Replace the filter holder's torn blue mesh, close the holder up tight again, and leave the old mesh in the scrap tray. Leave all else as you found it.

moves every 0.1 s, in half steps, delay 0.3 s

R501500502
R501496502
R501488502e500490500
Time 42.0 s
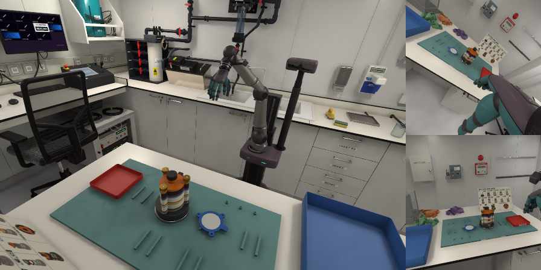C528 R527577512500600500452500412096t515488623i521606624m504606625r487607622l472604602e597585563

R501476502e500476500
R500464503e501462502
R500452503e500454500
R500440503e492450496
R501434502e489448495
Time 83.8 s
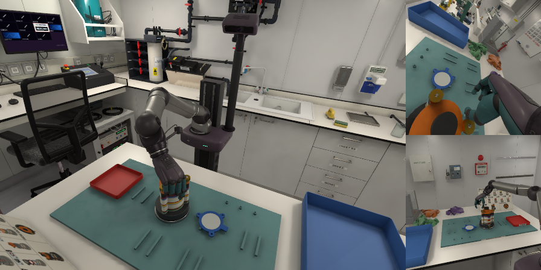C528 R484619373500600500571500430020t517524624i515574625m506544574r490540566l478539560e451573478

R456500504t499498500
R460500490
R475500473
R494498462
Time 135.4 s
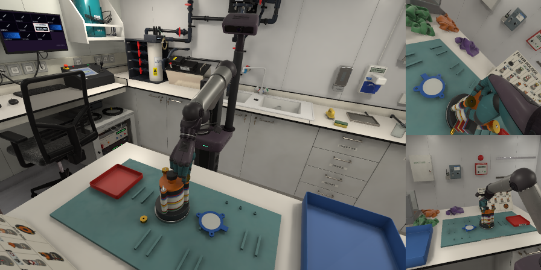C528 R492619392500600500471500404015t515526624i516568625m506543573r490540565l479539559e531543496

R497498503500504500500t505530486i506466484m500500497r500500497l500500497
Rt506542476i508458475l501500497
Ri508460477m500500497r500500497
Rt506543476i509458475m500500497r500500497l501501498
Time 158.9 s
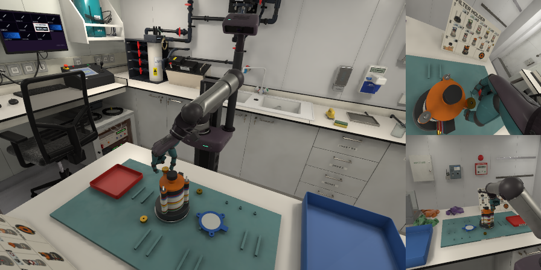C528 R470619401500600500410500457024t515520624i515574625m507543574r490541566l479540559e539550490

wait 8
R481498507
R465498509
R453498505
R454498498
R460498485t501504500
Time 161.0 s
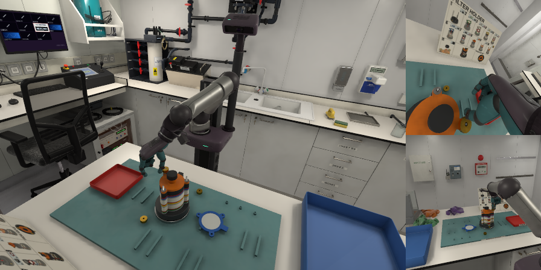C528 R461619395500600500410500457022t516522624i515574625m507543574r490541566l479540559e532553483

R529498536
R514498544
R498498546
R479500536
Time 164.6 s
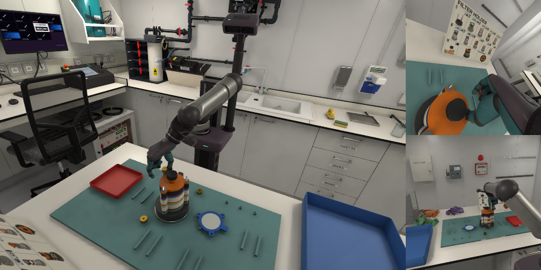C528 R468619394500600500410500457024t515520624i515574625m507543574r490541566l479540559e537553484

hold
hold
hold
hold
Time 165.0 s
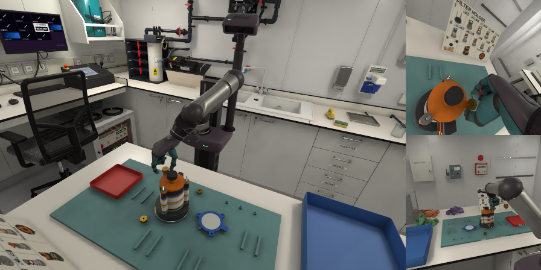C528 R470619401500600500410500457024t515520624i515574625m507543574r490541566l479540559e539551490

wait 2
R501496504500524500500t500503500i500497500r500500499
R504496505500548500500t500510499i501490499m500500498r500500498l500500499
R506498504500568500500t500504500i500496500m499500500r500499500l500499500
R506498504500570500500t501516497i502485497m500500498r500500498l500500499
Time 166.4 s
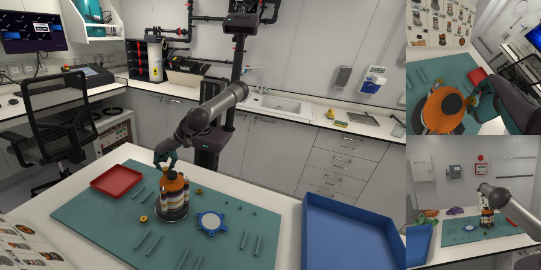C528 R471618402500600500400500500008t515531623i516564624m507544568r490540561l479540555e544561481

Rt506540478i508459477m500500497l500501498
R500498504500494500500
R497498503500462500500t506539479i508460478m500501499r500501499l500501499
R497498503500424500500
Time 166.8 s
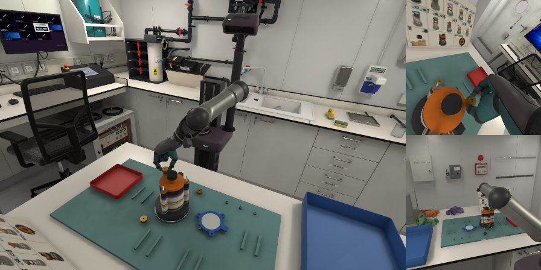C528 R471618402500600500400500500008t515531623i516564624m507544565r490541558l479541552e544561481

R498498505499394498500t505539480i508461479m500501499r500501499
R499498503497382499500
R500500500497378499500t499538481i508462480r499501499
R502500499498378501500t494536481e360414572
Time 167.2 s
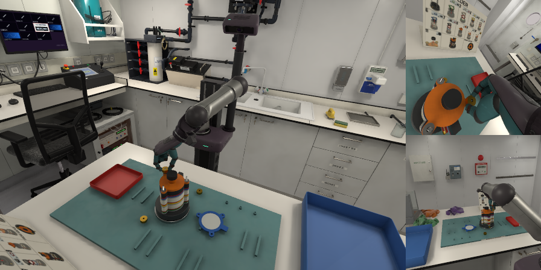C528 R471618402500600501403501475008t519531623i515564624m507544563r490542557l478542551e543557485

R501498504498382501500t492534482
R498496507498388501500t491531484i507463481
R492492512496414501500t497520490i506472485
Rt496513494i505477488
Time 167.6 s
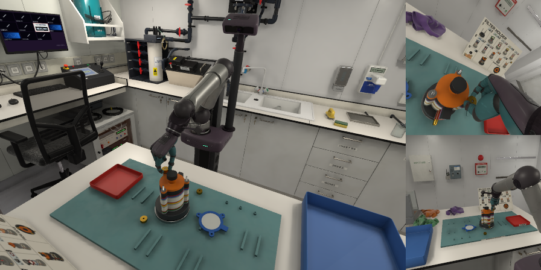C528 R471619401501600501441502419000t525538621i515562624m507545562r490543556l478542551e526540498

Rt491481508i498511504m500500503r500500502l501499502
Rt492491505i500502501m500499511r501498509l501497508
Rt493499502i501493498m500499507r500498506l501498505
Rt491483506i499503501
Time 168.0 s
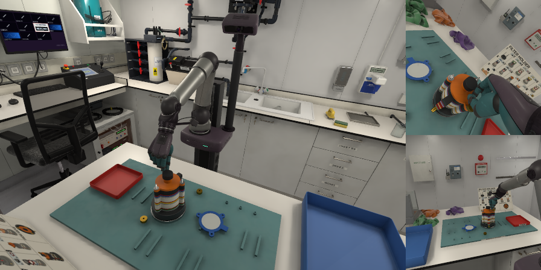C528 R471618401500600500481500402000t524551617i517554622m507545562r490543556l478542551e508535504

R496504506502500499500t490479506i499505502m499500502r500500502l500500502
R496502506t491483506i499504502
R496494508t490481506m500500502
R495484508t488478506i499504501m500500502r500500502l500500501
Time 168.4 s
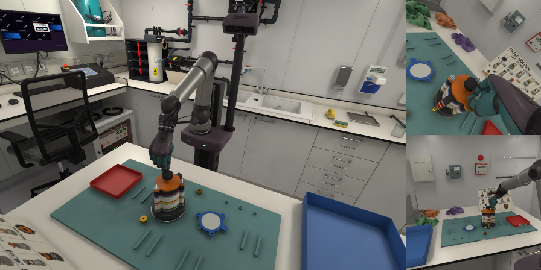C528 R471617401500600499483499401000t523549619i516558624m507544570r490541562l479540557e507534505

R495472508t486475506m500500502
R495468508t485475505m500500502
R500476504t496492501i500499500
R501486502t504506499
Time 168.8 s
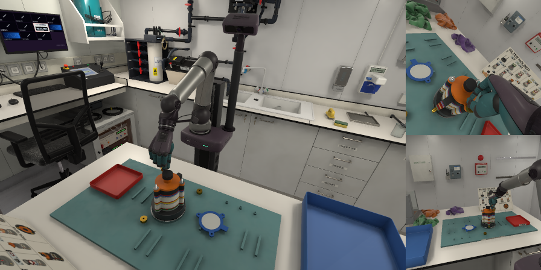C528 R471616401500600499483499401000t518539623i515561626m506543573r490541565l478539559e507534505

Rt506511499
Rt505509499
hold
hold
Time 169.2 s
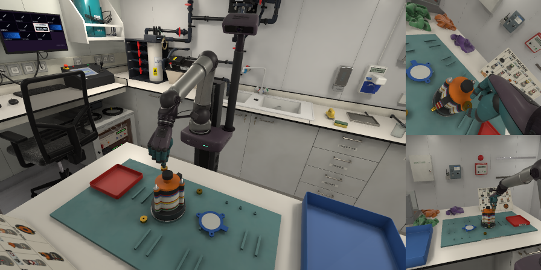C528 R471612402500600500483500401010t511527625i515561626m506543574r490541566l478539559e507534506

hold
R500500504500520500500t500499500i500501500
R498502505500544500500t501497500i500503500e543506495
R498502505502574499500
R498502505500594500500t500496500i499505500
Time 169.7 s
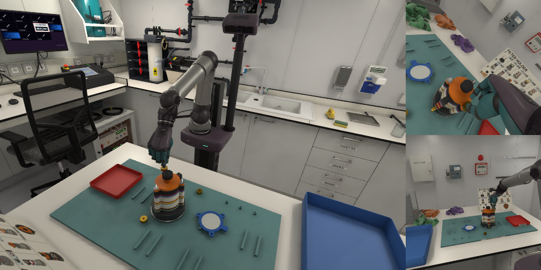C528 R471612402500600500483500401004t515533625i515560626m506543574r490541566l478539559e507534506

R497498503498606501500
R498496505499612503500t500496500i500504500e628562441
R496496506499614503500i500503500
R498496505499616503500t500496500i500504500
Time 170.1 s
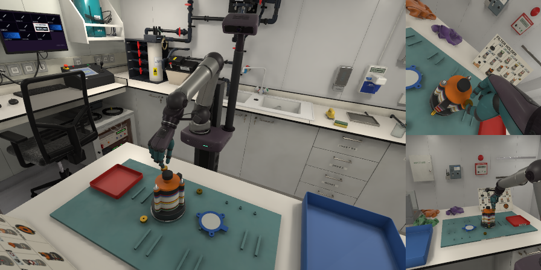C528 R470613402501600501451502413008t515530625i515563626m506543574r490541566l478539559e516535504

R498498505499616503500t500497500
R496500506501616502500t500496500i500504500
R496502506503614501500t500496500i500503500
R496504506502612499500t500496500i500504500
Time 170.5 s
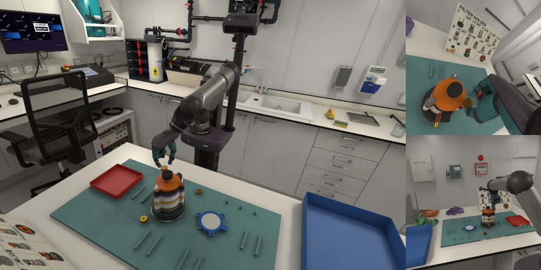C528 R470613403501600500409501458014t515526625i515567626m506543574r490541566l478539559e535546494

R496504506502600499500
R496504508502582499500
R498502507502554499500
hold
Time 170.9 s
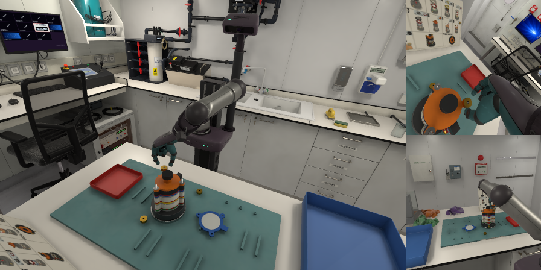C528 R469613403500600499402500522021t515522625i515572626m506543574r490541566l478539559e540561478

hold
R499500503
hold
hold
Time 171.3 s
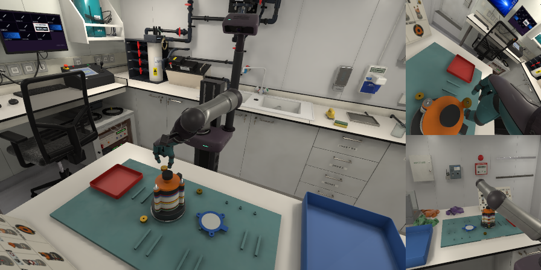C528 R469613403499600500417500555023t515520625i515573626m506543574r490541566l478539559e536568469

hold
R499508503499492498500t500501500i500499500
R499518503499484498500t500503500i500498500
R499526503499476498500t500502500
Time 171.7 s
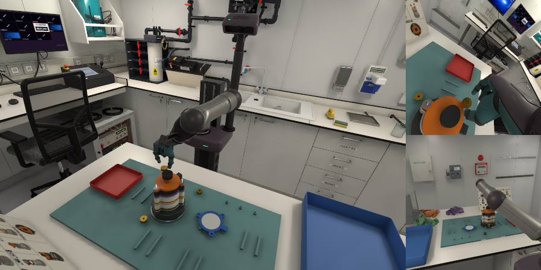C528 R469613403500600500417500556023t515520625i515573626m506543574r490541566l478539559e535569468

R500526500498474501500t500506500i500493500e525500514
R501518502t500506500
R501508502500490500500i500494500
Rt500505500i500496500
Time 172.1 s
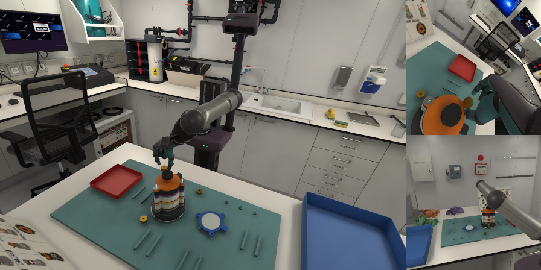C528 R469616403501600500414501551020t515522625i515572626m506543574r490541566l478539559e536568470

Rt500501499i500497499
R499500503t501516495i502482494m500500498r500500499l501500499
Rt503531487i505468486m500500497r500500497l501500497
Rt505540481i508460479m500500497
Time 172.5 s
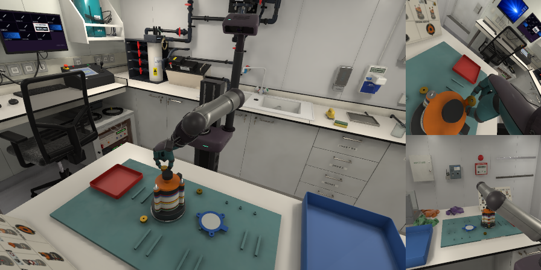C528 R469618403501600500410500543012t515528625i515567626m506543574r490541566l478539559e539568471

Rt505541479i508459477m500500497r500500497
Rt504536482i506463480m500500497r500500497l500500498
Rt505538481i507461479m500500497l500500498
Rt504535483i506463481m500500497r500500497l500501498
Rt504533485i506466483m500500497r500500497l500501498
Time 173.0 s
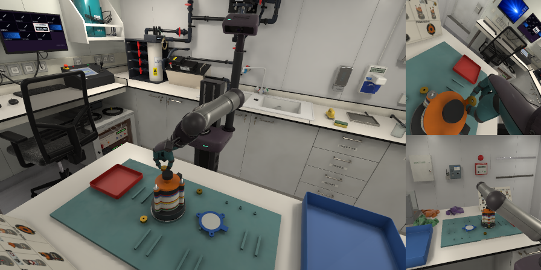C528 R469619403501600500410500543008t515531624i516564625m506544571r490541563l479539556e539568471

Rt503530487i505468485m500500497l500501498
R500498504500496500500t503528488i504471487m500500497r500501497l500501498
R500498504500470500500t503526489i504472488m500500497l500501498
R500498504500440500500t502523492i503476491m500501498
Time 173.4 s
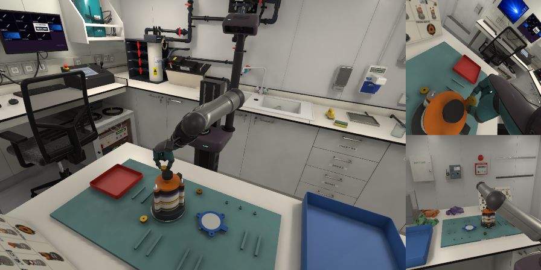C528 R469619403500600500410500543008t515531624i516564625m507544567r490540559l479540554e539568471

R500496504500416500500t502524491i502474489r499501499
R500496504498406501500t501527489i502471487m500501499
R499496503498402501500t499528488r499502499
R500496504498400501500t499530488i504469486
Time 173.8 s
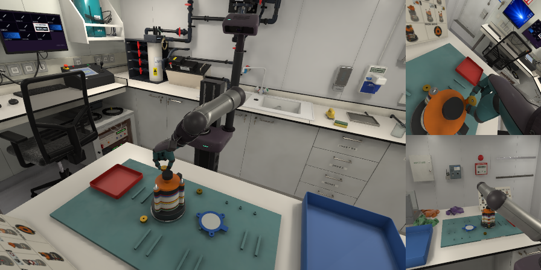C528 R469619403501600500405500531008t517531624i518564625m507544563r490541557l478541551e540565474

R498496507500400500500t499529487
R499496509500400500500t498528488i506471487
R498496507500400500500t494526489i505472487
R498496507498400501500t491523490i505472488
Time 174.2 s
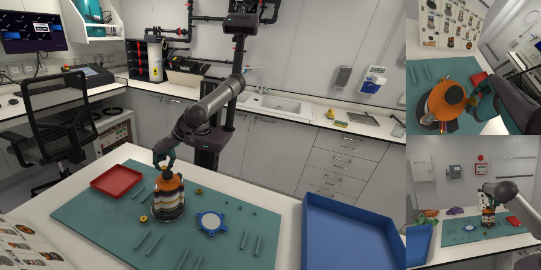C528 R469618402501600500403501478007t520532624i515563625m507545563r490543556l478542551e539553487

R495496510497402499500t491519492i505475489
R492494512498408501500t492518492i502478490
R490490508498434501500t499513495i502487494
R488490507496462501500t499511496i502490496
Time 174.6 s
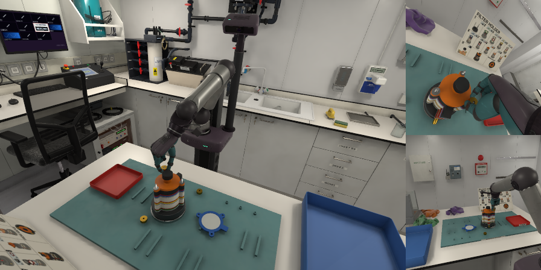C528 R470619402501600501430502429000t522538622i518558624m507545562r489543556l478542551e525540499

Rt495495503i497507503m500499511r501497510l501497508
Rt495501501i498501501m500499509r501497508l501498506
Rt495502500i499499500m500500503r500499503l501500502
Rt495501500i500498500m500500497r500500497l501501498
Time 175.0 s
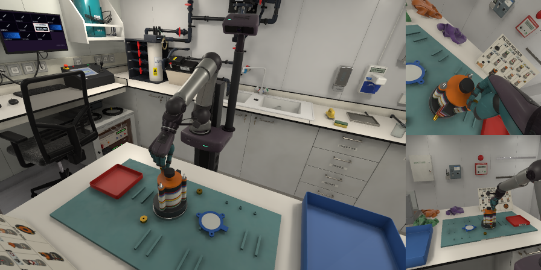C528 R470619403500600501465501406000t521542621i518551622m507545562r489543556l478542551e511535505

Rt494500500i500500501
Rt494499501i500501501m500500498r500501498l500500498
R493498505i500502501m500500499l500500499
R495498504t494498501m500500501r500501501l500500501
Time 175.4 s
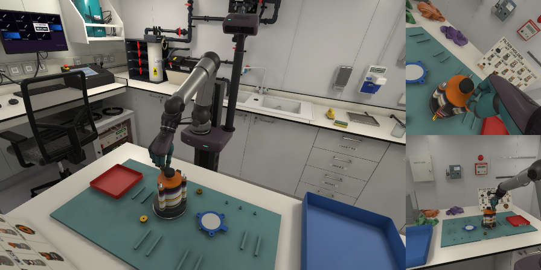C528 R470618403500600500467500406000t522541623i517554624m507544569r490541561l479540555e510534505

R499498503m500500502r500500502
R501498502t494494500i499504500m500500503r500499503l500500502
R503496501t493491501i499505501m499500505r500499505l500499504
R501490502t492490501m499500505l500499504
R500484504t492491501m500499503r500500502
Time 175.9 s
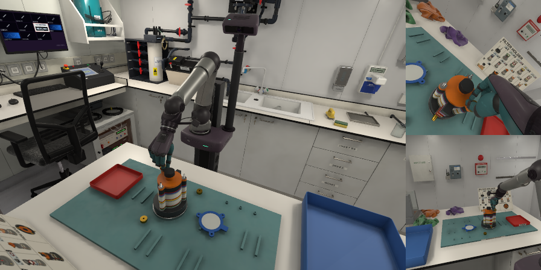C528 R470618403500600500467500406000t521540624i517556625m507544568r490541561l479540555e510534505

R498478505t493494501i500501500m500500502r500500501
R497472503
R499470503
R499474503t502503500
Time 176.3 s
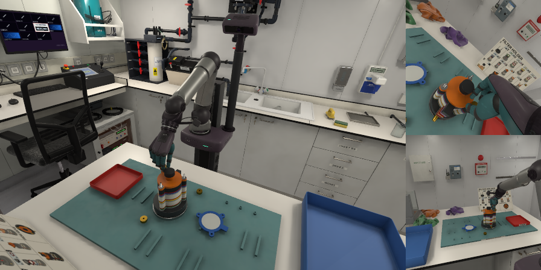C528 R471617402500600500467500406006t516531625i516561626m506543573r490540565l479539559e510534506

Rt504504499
hold
hold
hold
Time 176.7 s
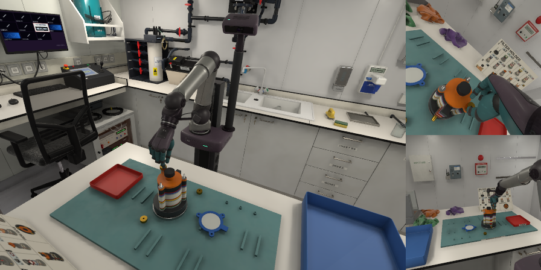C528 R471613403500600500467500406009t511528625i516561626m506544574r490540566l479539559e510534507

hold
R500498504500522500500t500499500i499502500e527504492
R496500506500544500500t500496500i499505499
R496502508502572499500
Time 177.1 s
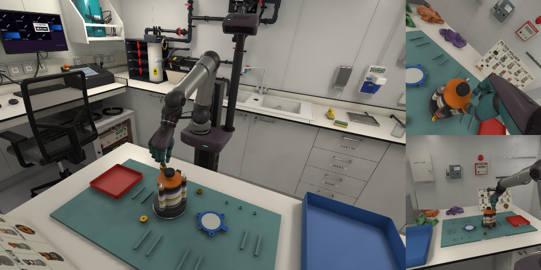C528 R471612402500600500467500406005t515532624i516561626m506544574r490540566l479539559e510534507

R493502509500590500500t500495500i500506500
R491500510499602503500t500496500
R491500510499608503500t500494500i500506500e613566432
R491500510499610503500
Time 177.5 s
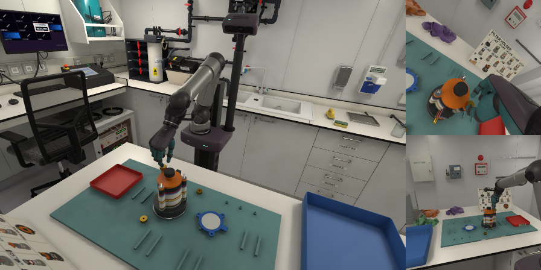C528 R470613403501600501443502418011t515529624i515565625m506544574r490540566l479539559e516535506

R491500510501610502500t500495500i499505500
R493500509501598502500i500503500
R493502509501580502500
R495502508501552502500
